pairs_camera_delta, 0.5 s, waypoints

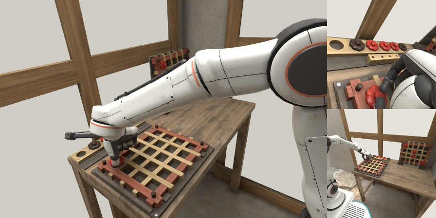R -172 191 713, -1 88 48, -8 -48 87, 5, tips 24 47 155, 26 82 157, 9 64 89, -14 61 80, -31 59 73. Base. Camera 524, -6 -90 -44

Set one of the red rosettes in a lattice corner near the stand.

position x=+1 y=+8 z=+4 rotation rx=-0.5 ry=-0.3 rz=-0.5 grip=-5 thumb thumb_x=+1 thumb_y=+5 thumb_z=-2 index index_x=+1 index_y=-5 index_z=-2 middle middle_x=+0 middle_y=+0 middle_z=+1 ring ring_x=+0 ring_y=+0 ring_z=+0 little little_x=+1 little_y=-1 little_z=+1 | base forward=+0 left=+0 turn_left=+0.0
